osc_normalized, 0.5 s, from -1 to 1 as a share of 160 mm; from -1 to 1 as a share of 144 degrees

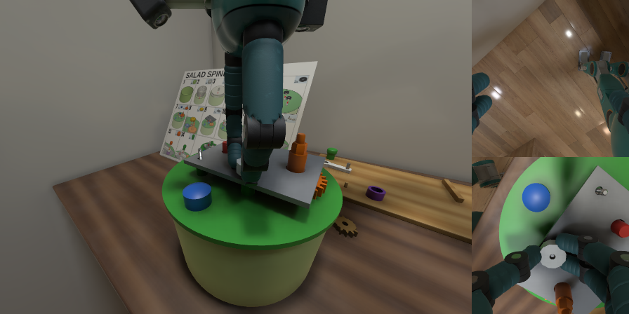R 325 -66 153, -1 1 -100, 98 -18 -1, 13, tips 0 -16 144, 12 13 145, -12 16 146. L 233 419 302, 1 0 -100, -1 -100 0, 112, tips 0 65 146, 12 -64 147, -12 -64 147. Base. Head -14 24. Camera 198 -22 217, 89 -22 -41, -24 -97 0

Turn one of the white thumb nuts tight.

[0.001, 0.002, 0.000, 0.000, -0.003, -0.066, 0.99, 0.000, -0.046, 0.023, 0.000, 0.030, 0.019, 0.000, 0.040, 0.018, 0.000, 0.000, 0.000, 0.000, 0.000, 0.000, -0.78, 0.000, 0.000, 0.000, 0.000, 0.000, 0.000, 0.000, 0.000, 0.000, 0.000, 0.000, 0.000, 0.000, 0.000]
